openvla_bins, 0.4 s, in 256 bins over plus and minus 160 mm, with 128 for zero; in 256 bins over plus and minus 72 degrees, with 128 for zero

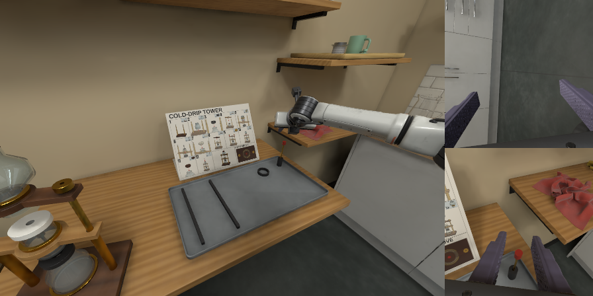R 276 -80 729, 17 11 98, 98 10 -18, 40. L 186 891 11, 85 35 40, -41 91 6, 128. Base. Head -24 30. Camera 1381, 0 -87 -50

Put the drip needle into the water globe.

139 130 139 128 128 128 80 128 128 128 128 128 128 255 128 128 128 128 128
